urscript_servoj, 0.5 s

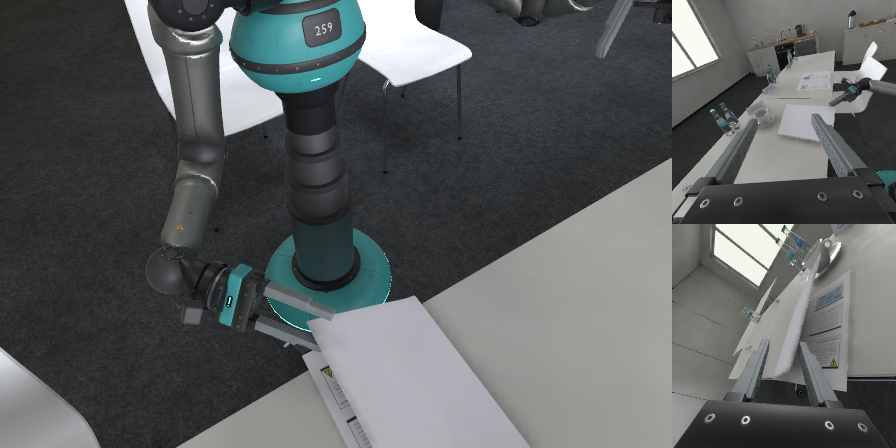R joints -10 5 30 103 -95 69 -18, 404 -209 106, 76 62 -19, 19 -49 -85, 42. L joints 32 54 3 96 -64 79 -54, 447 224 392, 39 -88 -28, -92 -36 -15, 80. Torso joints 233. Camera 692 -324 655, -60 31 -74, 51 86 -5
servoj([-0.1722, 0.0957, 0.5226, 1.7939, -1.6583, 1.2115, -0.3166]) # right
rq_move(121) # right
servoj([0.5559, 0.9408, 0.0495, 1.6719, -1.1178, 1.3845, -0.9490]) # left
rq_move(0) # left
set_torso([0.233])

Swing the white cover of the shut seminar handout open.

servoj([-0.2021, 0.0643, 0.5006, 1.9050, -1.6908, 1.1758, -0.3863]) # right
